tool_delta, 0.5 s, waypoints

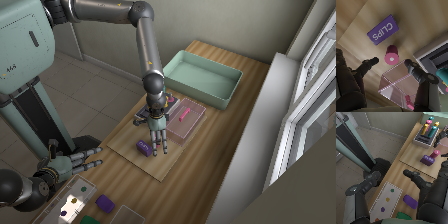R -303 670 358, -2 63 78, 100 -1 3, 52, tips 0 -35 145, 23 103 129, 0 34 146, -23 101 131. L -19 830 552, 0 100 -2, -20 2 98, 59, tips 0 39 145, 23 -102 129, 0 -38 146, -23 -98 133. Base. Camera 923, 3 77 64, 100 -4 0

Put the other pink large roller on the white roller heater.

R500500500500500500501t500499500i500500500m500500500r500502499 L500501523500500500475t500489500i500500500m500513500r500496496 B500500500
